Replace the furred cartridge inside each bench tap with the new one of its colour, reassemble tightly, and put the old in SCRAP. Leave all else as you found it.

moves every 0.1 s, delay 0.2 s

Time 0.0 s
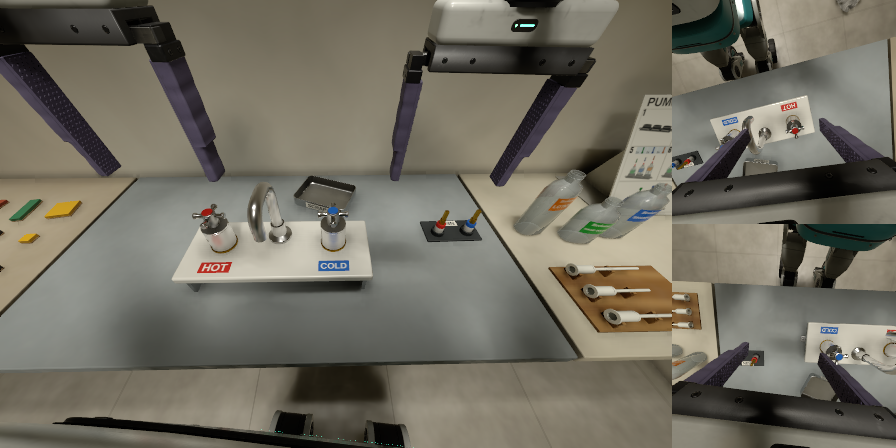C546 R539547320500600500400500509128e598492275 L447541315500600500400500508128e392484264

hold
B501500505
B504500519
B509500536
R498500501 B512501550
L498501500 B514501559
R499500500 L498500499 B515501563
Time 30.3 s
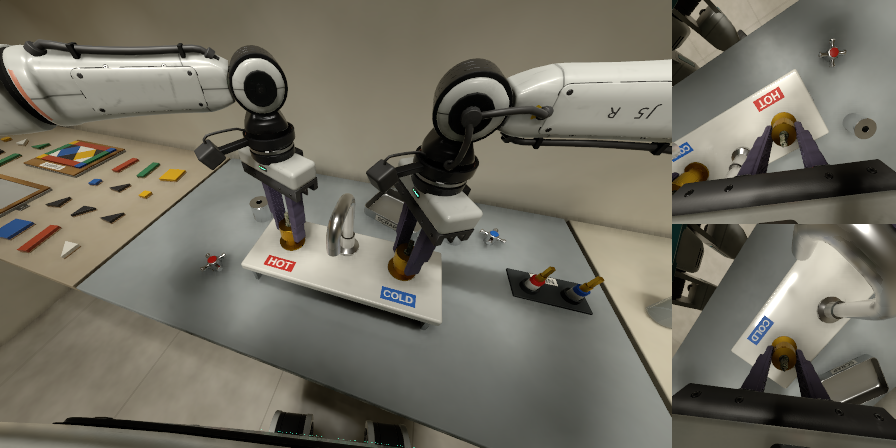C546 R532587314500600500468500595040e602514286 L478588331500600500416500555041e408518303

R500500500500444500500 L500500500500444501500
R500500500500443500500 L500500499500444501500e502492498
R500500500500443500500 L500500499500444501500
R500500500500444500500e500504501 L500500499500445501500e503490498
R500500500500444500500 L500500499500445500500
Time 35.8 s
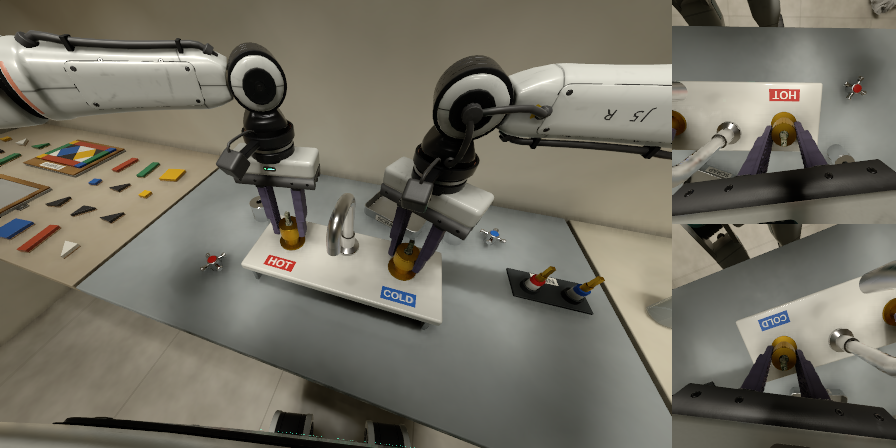C546 R532587314500600500422500562040e602517286 L478587331500600500400500503040e408516303

R500500500500442500500 L500500499500442500500e504490498
R500500500500442500500 L500500499500442500500
R500500500500442500500e500504501 L501500499500442500500
R500500500500446500500 L501500500500446500500
R500500500500467500500 L501500500500467500500
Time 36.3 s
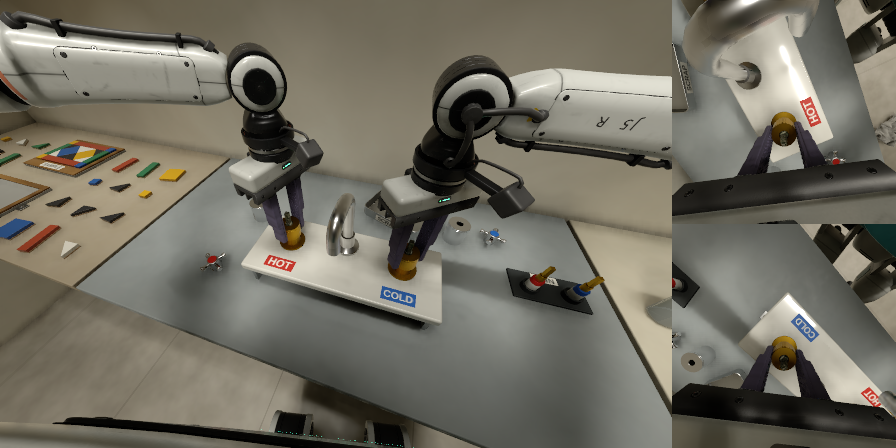C546 R532587314500600500415500447040e603521287 L478587331500600500463500407040e409510301

R500500500500489500500 L501500500500489500500
hold
hold
R500500500500501500517 L501500500500501500517
R500500500500506500500 L501500500500506500500e501498500
R500500500500526500500 L501500500500527500500
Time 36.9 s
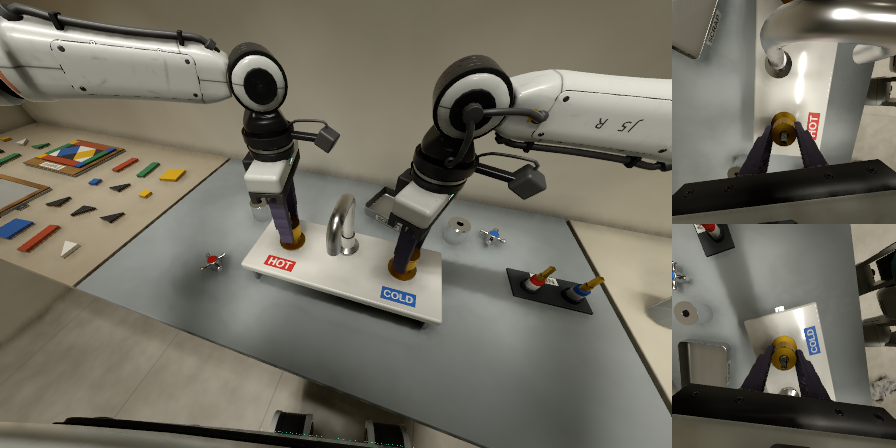C546 R532587314500600500434500425040e603522288 L478587331500600500492500400040e410509301

R500500500500547500500 L501500500500548500500
R500500500500556500500e500492498 L501500500500557500500e499508502
R500500500500558500500 L499500500500558501500
R500500500500558500500 L499500500500558501500
R500500500500558500500e500491498 L500500500500558500500e498508502
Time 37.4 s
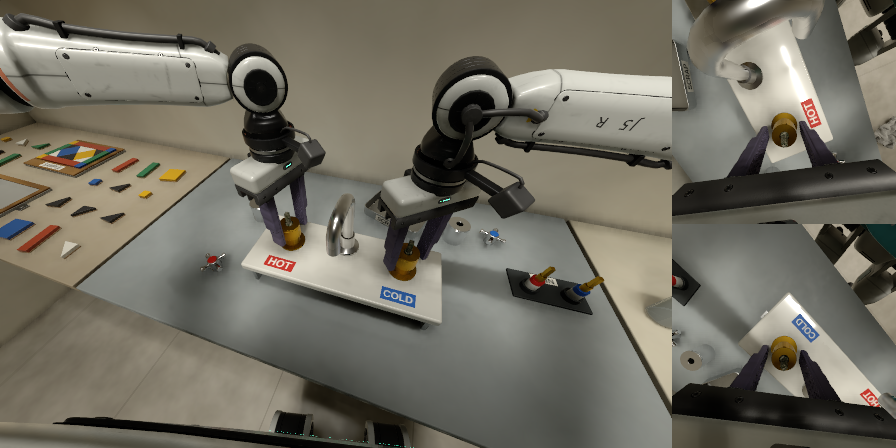C546 R532587314500600500403500476057e602520287 L478587331500600500436500423057e409511301

R500500500500558500500 L500500500500558500500
R500499500500558500500 L500500500500558500500
R500500500500558501500e500491497 L500501500500558501500e500505501
R500500500500558500500 L500500501500558501500
R500500499500558500500 L500499500500558500500
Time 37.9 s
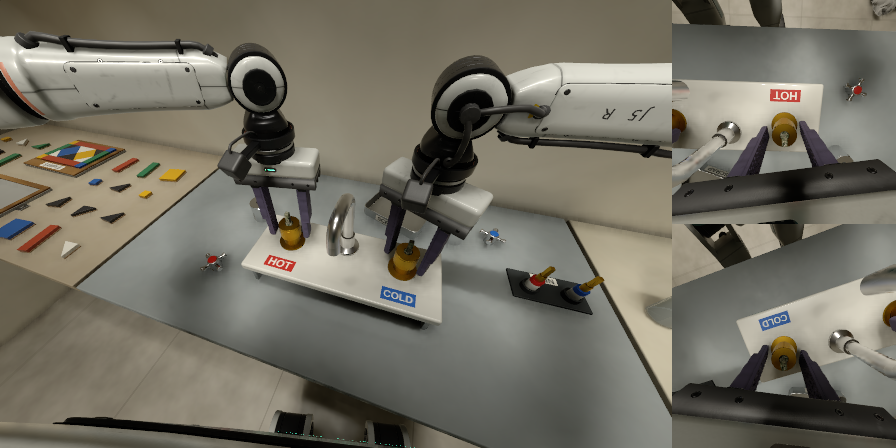C546 R532587314500600500436500577057e602516287 L478587331500600500403500524057e408516303

R500500500500558500500 L500500500499558500500e500507502
R500500500500558500500e498490497 L500501500500558500500
R500500500500558500500 L500500500500558500500
R500500500500558500500e497488496 L499500500500558500500
R500500500500558500500 L500500500500558500500e500504501
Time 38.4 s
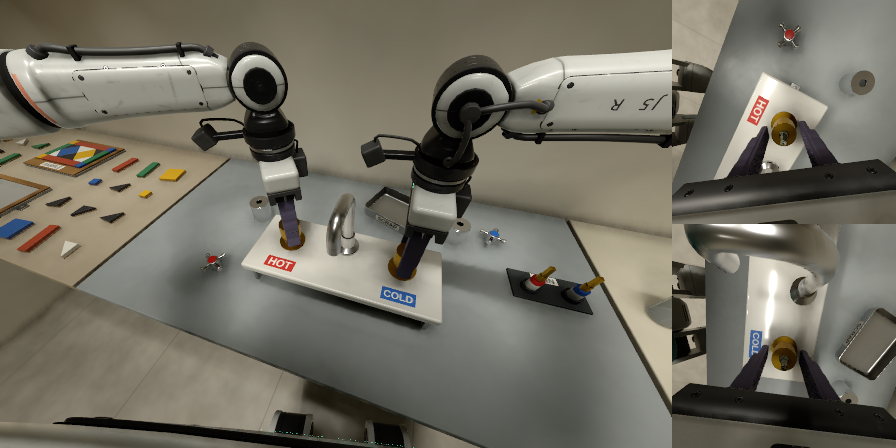C546 R532587314500600500552500586057e601510285 L478587331500600500490500599057e407520304

R500500500500557500500 L500500500500557500500
R500500500500557500500 L500500500500557500500
R500500500500558500500 L500501500500558500500e500504501
R500500500500558500500 L500500500501558500500
R500499500500558500500e493485495 L500499500501558500500
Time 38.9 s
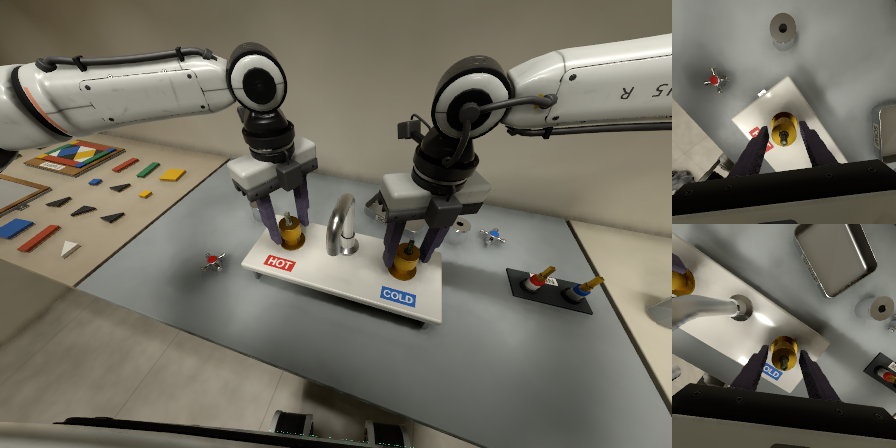C546 R532587314500600500600500503057e599504283 L478587331500600500578500562057e407523304

R500500500500554499469 L500500500500554500470
R500500500500534499500 L500500500500534500500
R500500500500509500500 L500500500500509500500
R500500500500478500500 L500500500500478500500e500495499
R500500500500453500500 L500500500500453500500
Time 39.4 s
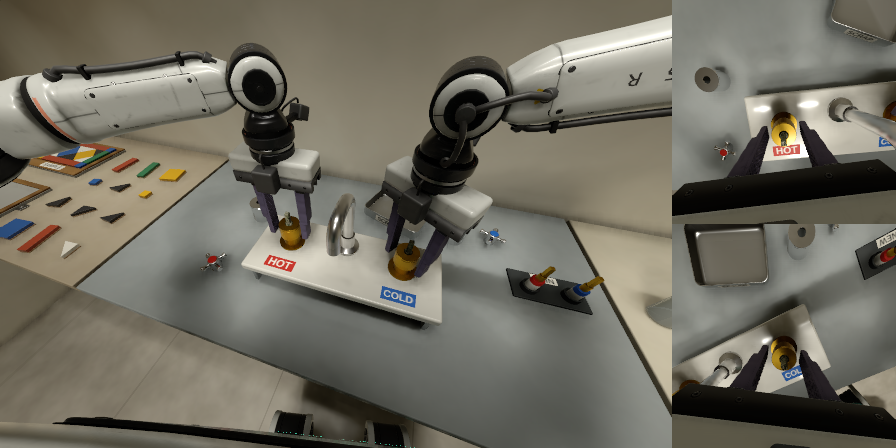C546 R532587314500600500560500420057e596498281 L478587331500600500596500471057e407526305

R500500500500444500500 L500500500500444500500
R500500500500442500500 L500500500500442500500e500494499
R500500500500442500500 L500500500500442500500
R500500500500442500500e504510503 L500500500500442500500
R500500500500442500500 L500500500500442500500
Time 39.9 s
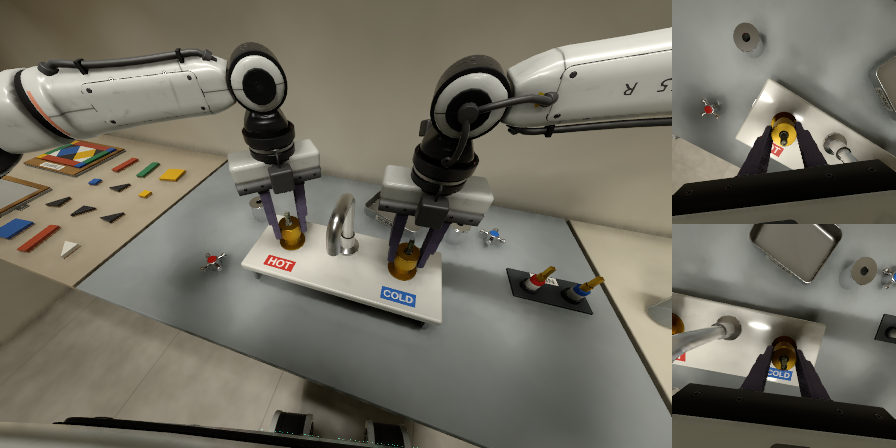C546 R532587314500600500600500498040e599505283 L478587331500600500582500558040e408523304

R500500500500442500500 L500500500500442500500e500492498
R500500500500442500500 L500500500501442500500
R500500500500442500500e501509503 L500500500501442500500
R500500500500442500500 L500500500501442500500
R500500500500442500500 L500500500501442500500e500492498
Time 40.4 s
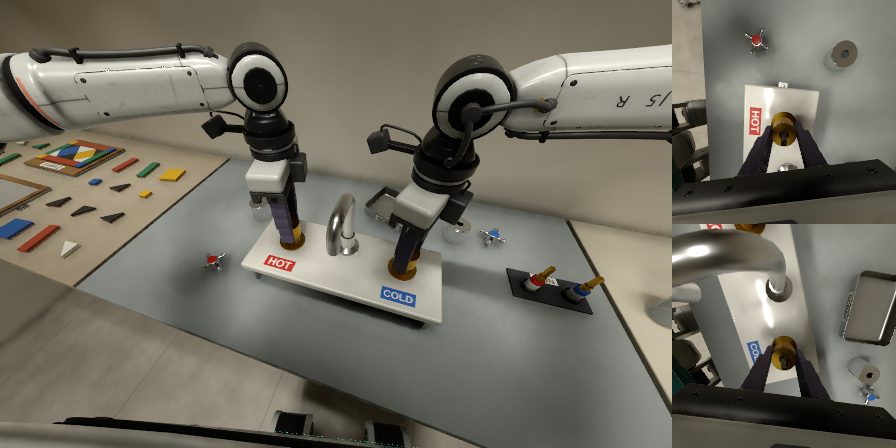C546 R532587314500600500546500589040e601511285 L478587331500600500484500599040e408519304

R500500500500442500500 L500500500501442500500
R500500500500442500500 L500500500501442500500
R500500500500442500500e500507502 L500500500500442500500e502491498
R500500500500442500500 L500500499500442500500
R500499500500442500500 L500500499500442500500
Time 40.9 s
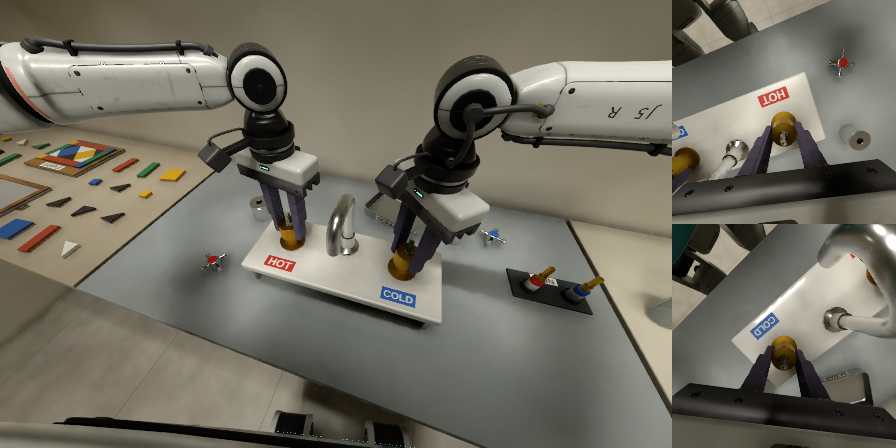C546 R532587314500600500450500587040e602516286 L478587331500600500408500539040e408517303

R500499500500442500500 L500499499500442500500e503491498
R500498500500442500500e500504501 L500498499500442500500
R500497500500442500500 L500497499500442500500
R500496500500442500500 L501496499500442500500
R500497499500446500500 L501495500500446500500e504488497
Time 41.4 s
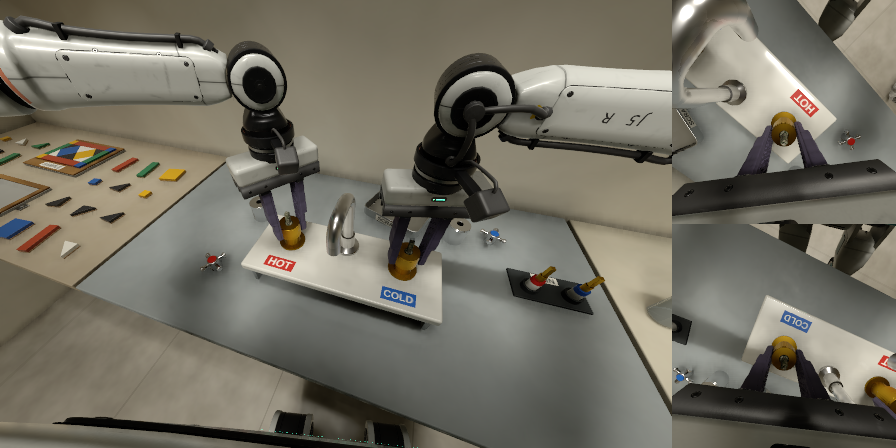C546 R532586314500600500400500493040e603519287 L478587331500600500424500435040e409512301

R500498499500467500500 L501495500500467500500
R500499500501489500500 L500498500500489500500
hold
R500500500500500500500
hold
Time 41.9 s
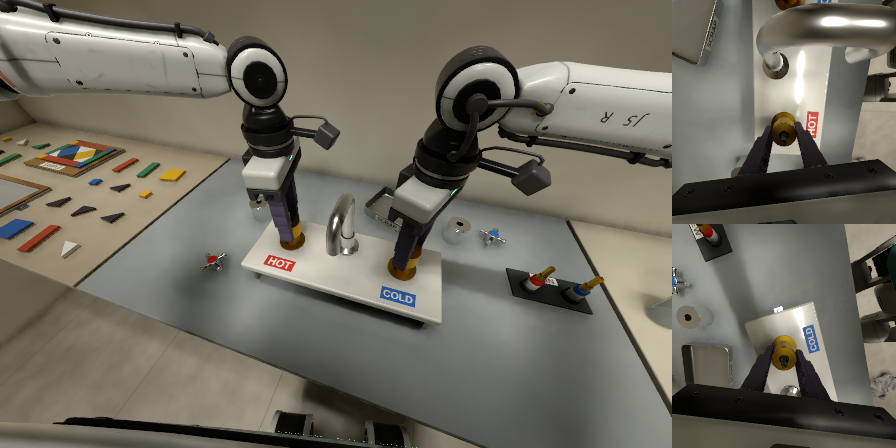C546 R532585314500600500432500427040e603522288 L478585331500600500489500401040e410508300

R500499500 L500499500
R500493499 L500493500
R500484499 L500484500
R500472500 L500472500
R500463500e495480497 L500463500
R500467500500502500500 L500466500
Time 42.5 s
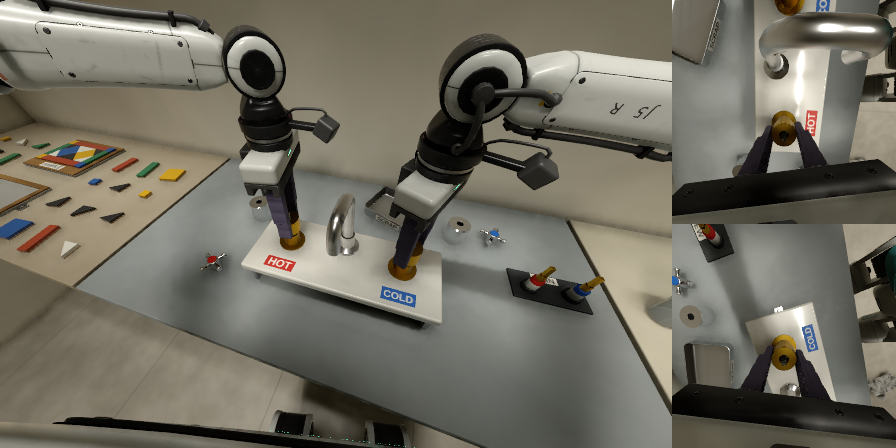C546 R532582314500600500431500427040e603520287 L478582331500600500489500401040e410507300

R503476499500503500500 L500476503
R512492497500506500500 L499492512
R522506494500508500500 L498505522
R531518490499508500500 L498517532e511509509
R537524488499509500500 L498525539e514513512
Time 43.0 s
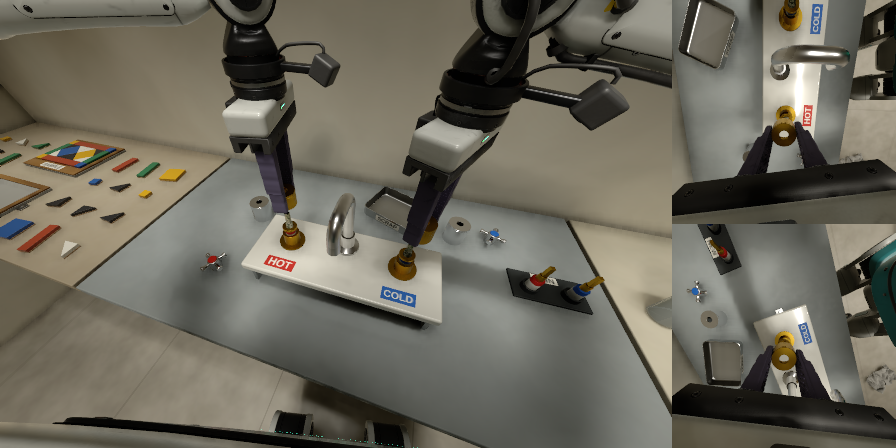C546 R535568313500600500428500431040e603514285 L478568333500600500488500401040e411502298

R539528488500509499500 L497529540e515518514
R538530488500508499500 L497531540e516520514
R537532488500508500500 L496533539e517521513
R536534489500509500500 L497534537
R533536490499509500500 L497537534
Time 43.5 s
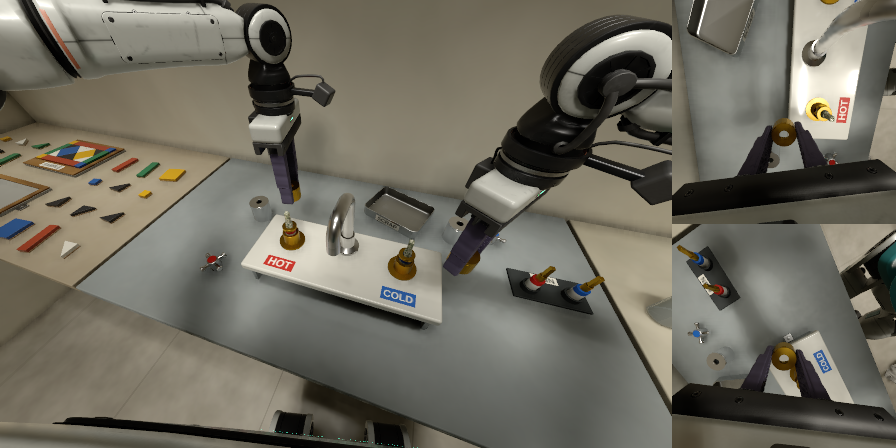C546 R556583306500600500416500445040e623525268 L476583356500600499489499401040e421513307

R528538491499509499500 L498540530
R519539494500508499500 L499541521
R511537496500508500500e505510490 L500538512
R504527498500505500500 L499527505
R501515500501502500517 L499515501501500500517
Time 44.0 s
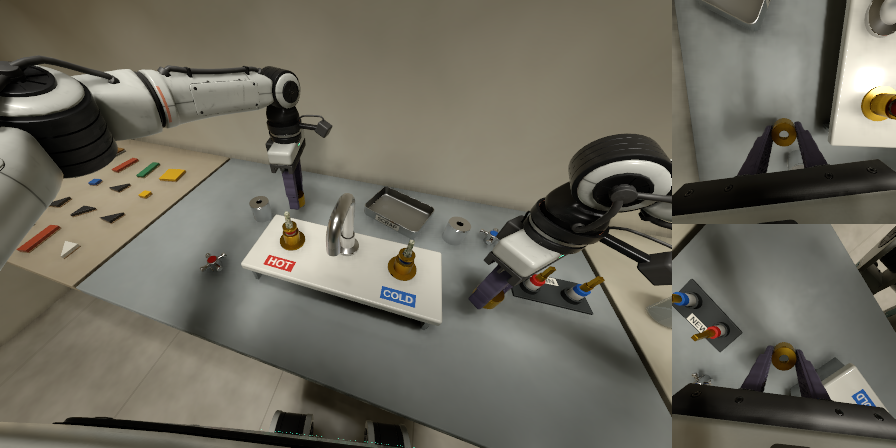C546 R571605301500600499408500460040e631534256 L475605371500600499488499401040e431528312

R499506500 L500506500
R500501500
hold
hold
hold
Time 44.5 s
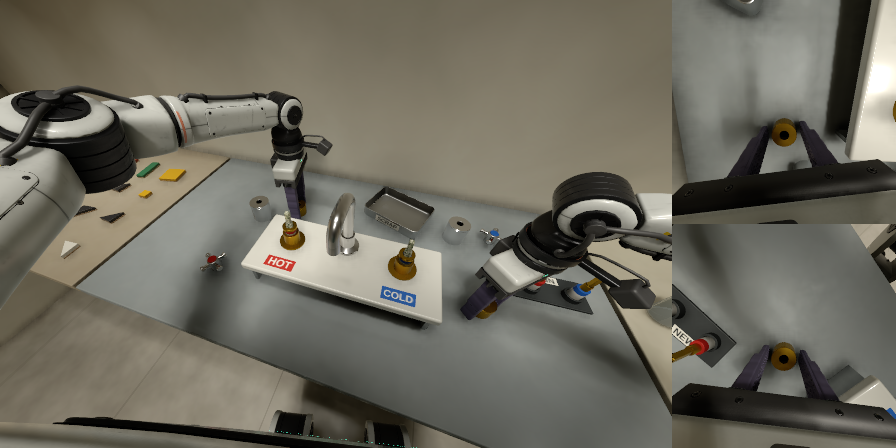C546 R572611301500600500407500463057e631535256 L475610372500600500488500401057e431530312

R500493500500505500500 L500494500500507500500
R500485500500511500488 L500486500500515500488e501491500
R499473500500513500500 L500473499500518500500e500485499
R498462501500512500500 L500464497500518500500e497482497
R490457503500512500500 L501461488500518500500e490479495
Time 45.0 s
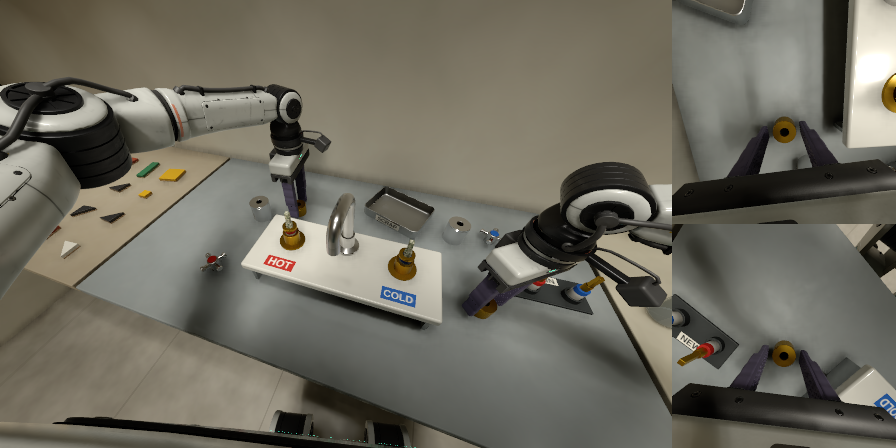C546 R572606301500600500404500473057e631534255 L475606372500600500474500403057e431528312

R482458506499513500500 L502462478499518500500e484477492
R474462508499513500500 L502465470499517500500
R467467510500512500500 L502469464499517500500
R463471511500512500500 L502472461499517500500
R461473512500513500500 L503475460499518500500
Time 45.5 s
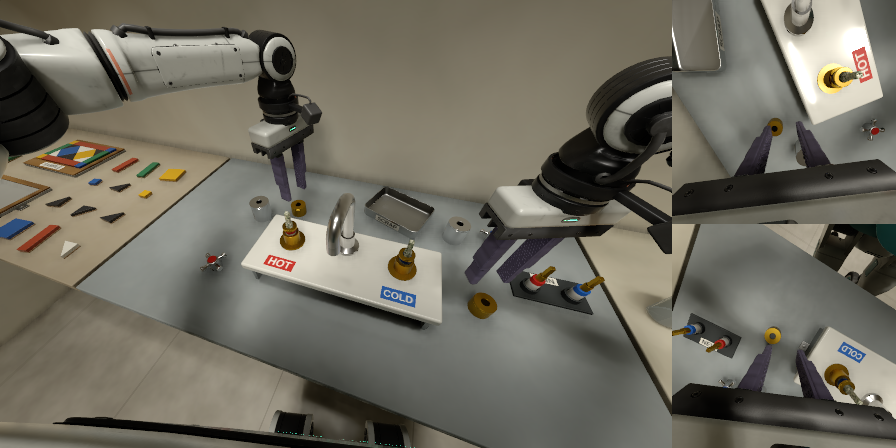C546 R562584304500600500400500498045e627525262 L476585361500600501443501418045e423516308

R460476513500513500500e468478529 L504477458499518500500e483484488
R460479513500512500500e466479526 L504479458499517500500e485484488
R462485512500512501500e468484522 L502484462499517501500
R467493511500513501500 L502491469499518501500
R479505507500513500500 L502502481499518500500
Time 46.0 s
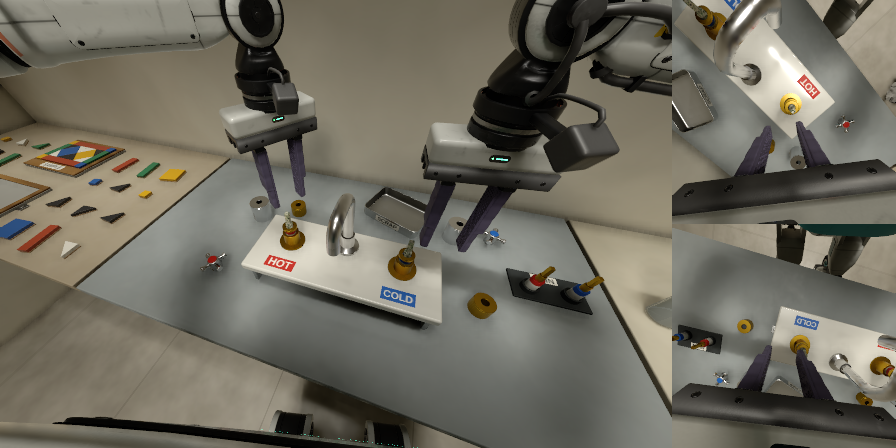C546 R540570311501600500402501522045e610514280 L477572338500600501418501442045e412507301

R490517503501512500500 L501513491499517500500
R497527501501512501500 L501523497499517500500
R500531501500512501500 L501528500499516500500
R500525501500508500500 L500524500499511500500
R500516500500504500500 L500515500500506500500
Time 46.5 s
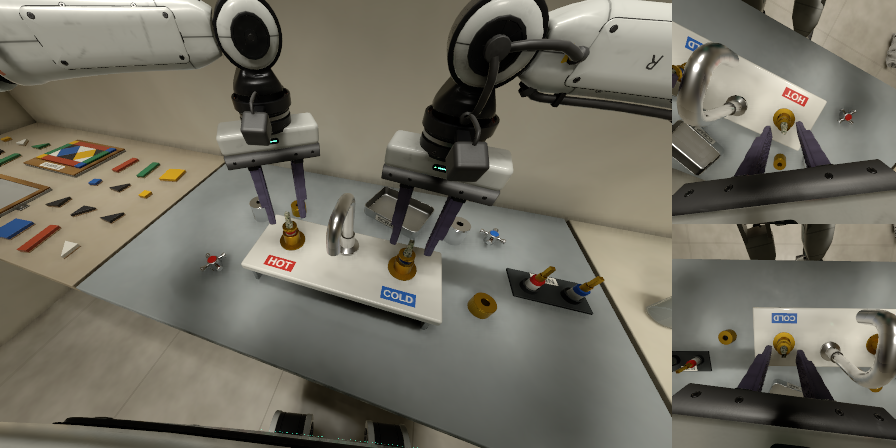C546 R532578314500600500411500545045e602513286 L478578331500600500404500473045e409509301

R500507499 L500507500
hold
R500500500
R500500500500500500469 L500500500500500500469
hold
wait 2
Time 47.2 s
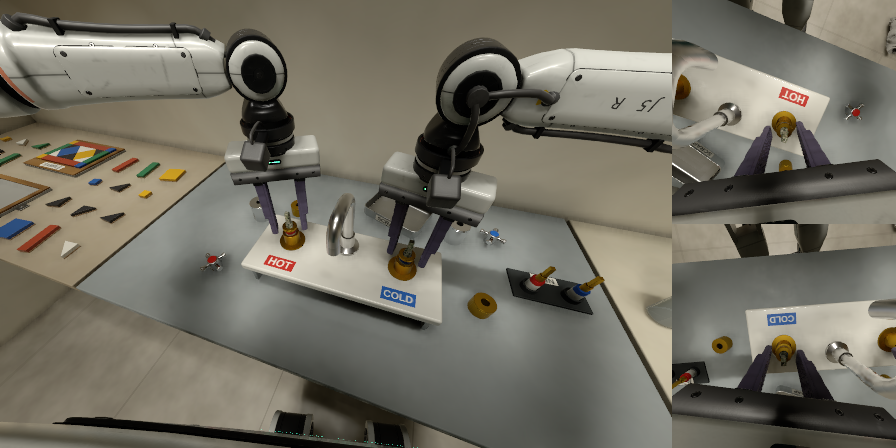C546 R532584314500600500414500550045e602517287 L478584331499600500402500481045e409513302

hold
hold
hold
hold
R500493500 L500493500
R500484500 L500485500
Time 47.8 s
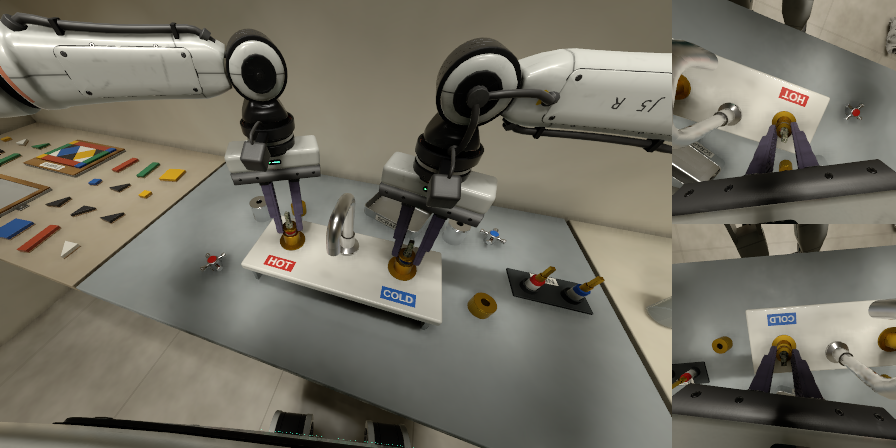C546 R532584314500600500414500550027e602517287 L478584331499600500402500481027e409513302

R500474500e498485496 L500474500e501487495
R500467500 L499467500e502484494
R502472500500502500500 L498471500e501488495
R506483502500504500500 L495483502e498494496
R516498505500507500500 L487497507e491501496
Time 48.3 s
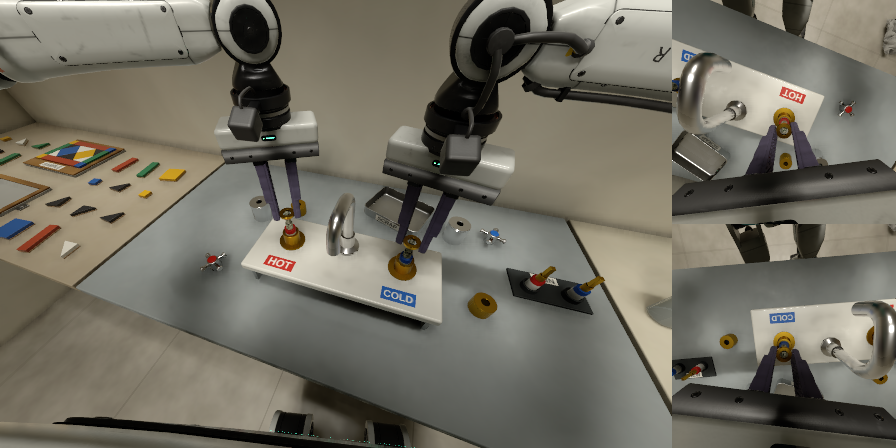C546 R532573314500600500414500550027e601511285 L478573331500600500402500481027e409508300

R527510507500508500500 L477510510e484508496
R535520508500508500500 L469520513e478514494
R539526509500508500500 L464525515e477516493
R540528510500509499500 L463529516e477517492
R540529509500509499500 L464530516e480518493
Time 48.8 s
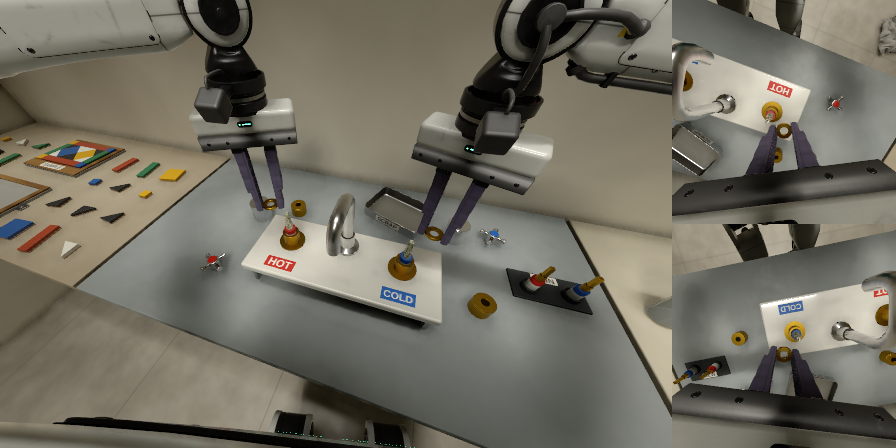C546 R544573316500600500421500561027e609513280 L468573335500600500402500481027e403510298

R538531509500508500500 L465532515e483516493
R536533509501508500500 L467533514
R534536508501508499500 L470536513
R530538507500508499500 L474539511
R520538505500509500500 L482539508
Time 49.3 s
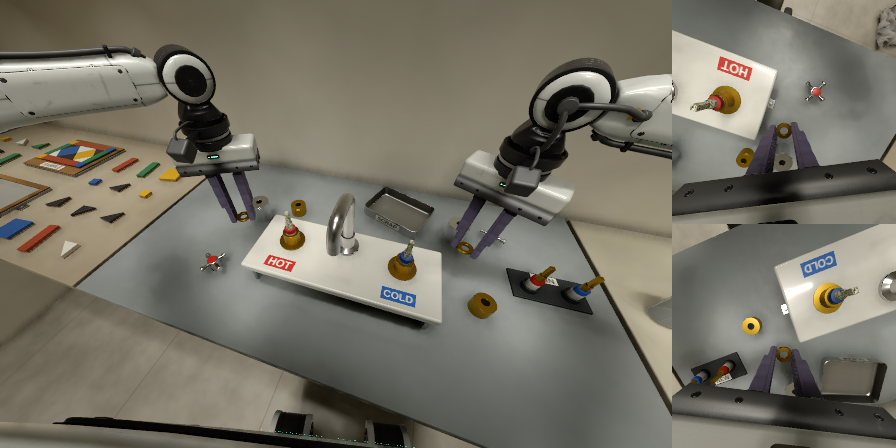C546 R565590322499600500432500573027e621523271 L448591344500600500402500481027e392520294

R511537502500508500500 L491536504
R504527501501505500500 L496526501
R501515501501502500518 L499515500500500500519
R500505500
hold
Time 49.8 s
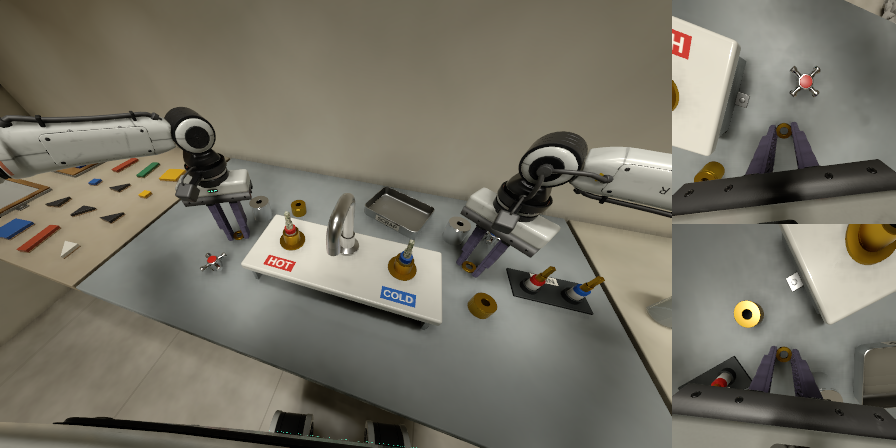C546 R575610324500600500443500582027e624532268 L439610347499600500402499481027e389529293

hold
R500501500 L500501500
hold
hold
hold
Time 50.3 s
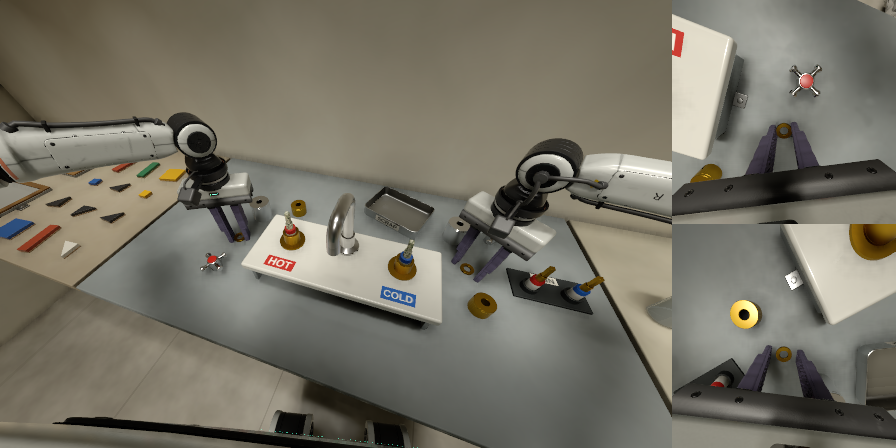C546 R575611324500600500443500582045e624532268 L439612347500600500402500481027e389530294

hold
hold
R500493500500495500485 L502494500500504500485e501494500
R499484500500491500500 L503485500501507500500
R496470500500490500500 L504470500504508500500
R492460498500490500500e497482501 L507460498506509500500
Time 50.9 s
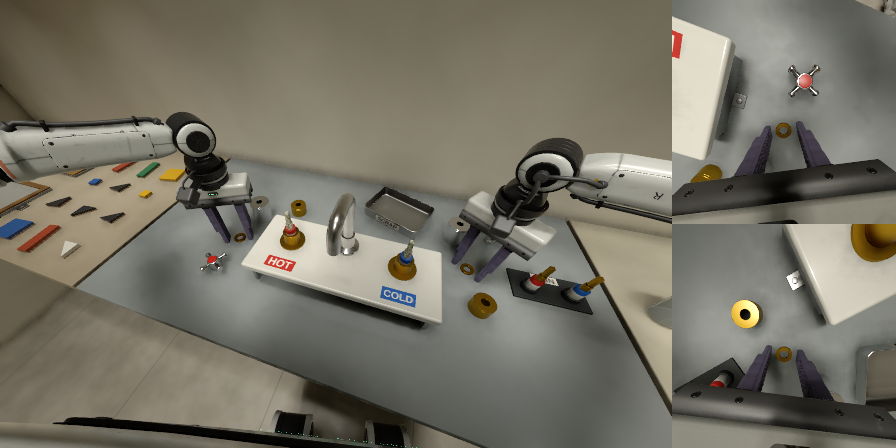C546 R575609324500600500439500579045e624531268 L440610347500600500401500485046e389528293

R482457495500490500500 L514457494507509501500
R472459493500490500500 L523459490507509501500
R466462492499490500500 L530462487507509500500
R463465492499490500500 L534465485507508499500e507481500
R460469491500490500500 L536468484507508499500e509480501
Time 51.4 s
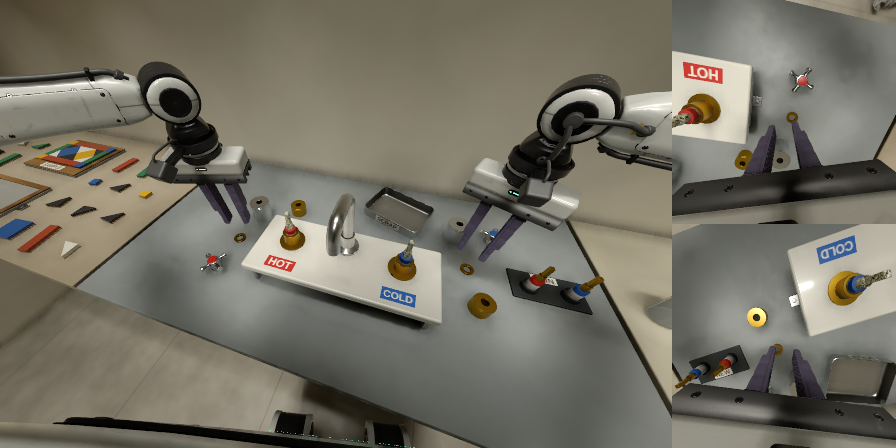C546 R565588321500600500425500566030e620522272 L448588344500599513400500503030e388519290

R458472490500490500500 L538470483507509499500e512482503
R457474490500490500500 L539473482507509499500e514484505
R458478490500490500500 L538477483507509498500e515484505
R465488491500490501500 L532487486507509498500
R474498494499490501500 L524498490507508498500
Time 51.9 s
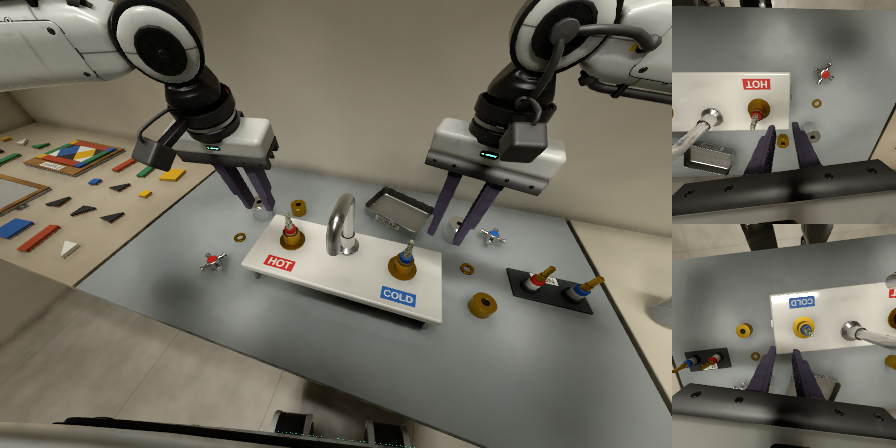C546 R544573317501600500414500551030e609514280 L466572336504597526402499517030e394511292

R485512497499490501500 L514512496505506498500
R494523499500490500500e499508504 L505522499503504498500
R499523500500493500500 L501522500502502499500
R500516500500496501500 L500516500
R501509500 L500509500
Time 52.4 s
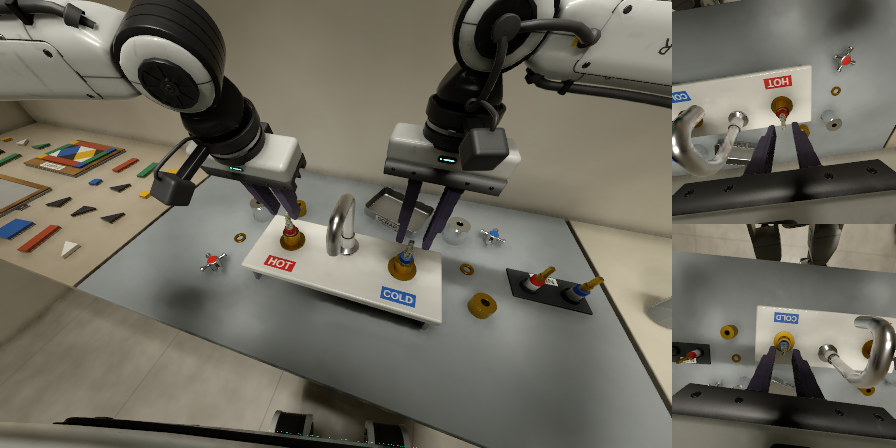C546 R532575314500600500406500534030e601513286 L478574331511593535405500530030e396510293

R501503500500500500500
hold
R500499500500500500470 L500500500499500500470
hold
R500500500
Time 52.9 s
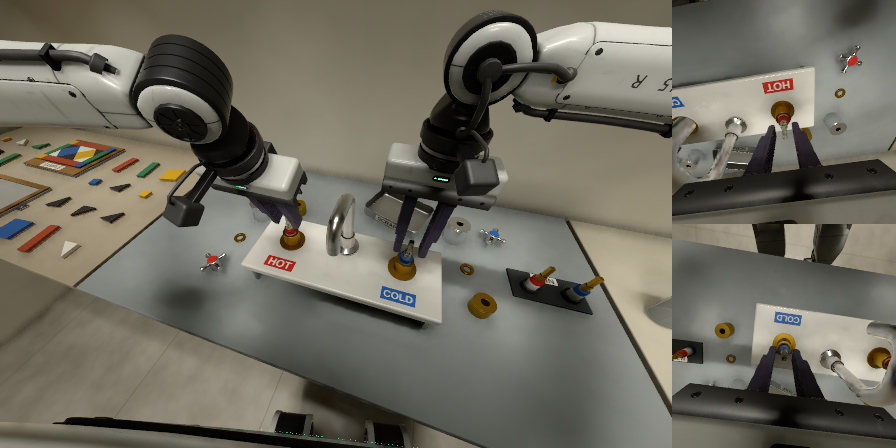C546 R532579314500600500405500530030e602515286 L478579331511593536405500530030e396512294

hold
hold
hold
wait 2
R500495500
R500488500
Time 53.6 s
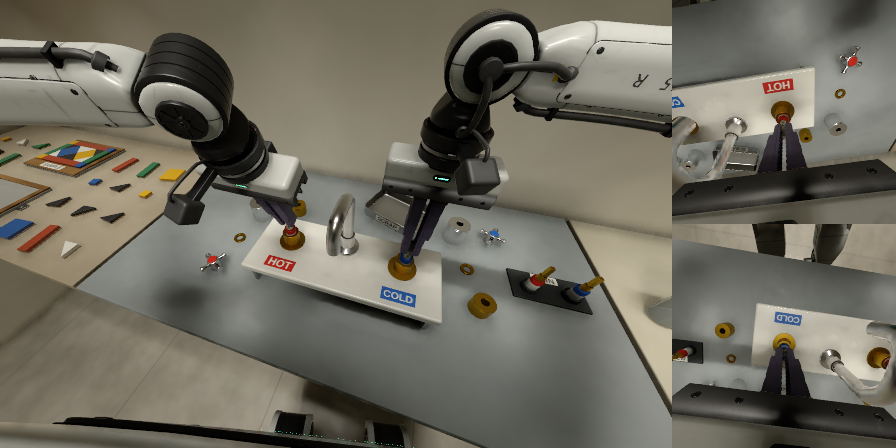C546 R532579314500600500405500530007e602515286 L478579331511593535405500530007e396512294

R499476500
R500470502501501500500
R502475507501506500500
R505487513500510500500
R509497526499513500500
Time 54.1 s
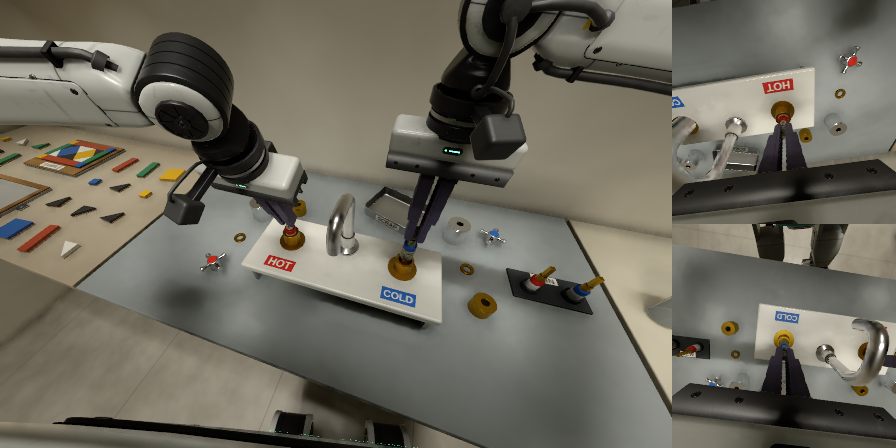C546 R532569315500600501405499532007e601512285 L478579331511593535405500530007e396512294

R512503538500513500500e493501505
R515508544500513499500
R516510546501513499500
R516513546501513500500
R516514546501513500500
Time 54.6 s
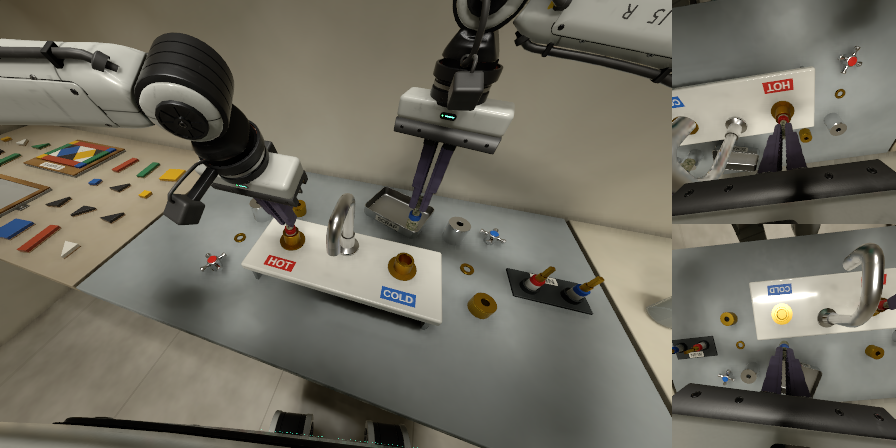C546 R539569333500600499416501554007e598511287 L478579331511593535405500530007e396512294

R515516546501514500500
R514519544501514499500
R511523535502513499500
R508525524502512500500
R505522513501508500500
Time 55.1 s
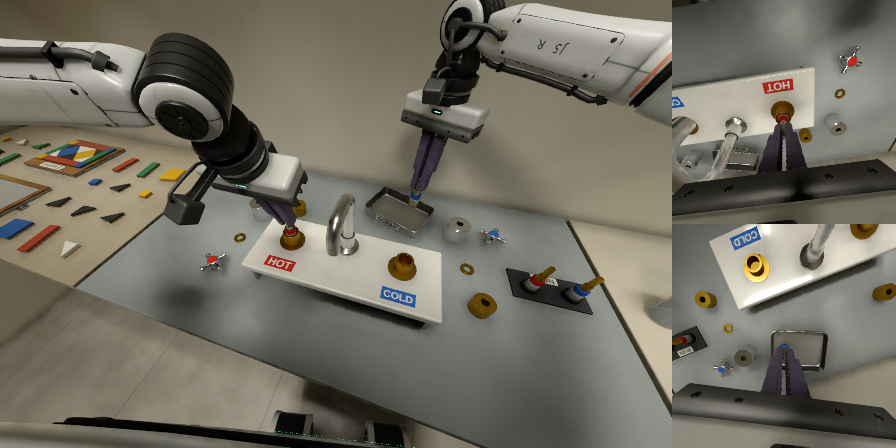C546 R547578357500600498433501574007e588518294 L478579331511593535405500530007e396512294

R501517504501504500500
R499509500
hold
hold
R500504500
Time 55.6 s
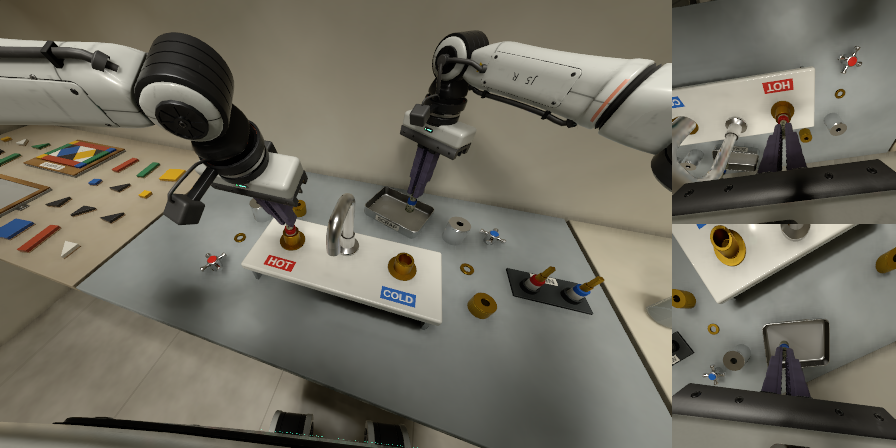C546 R548587362500600500441500581007e586523296 L478579331511593535405500530007e396512294

R500510500
R500517500
R500522500
R500519500
R500512500500500500523
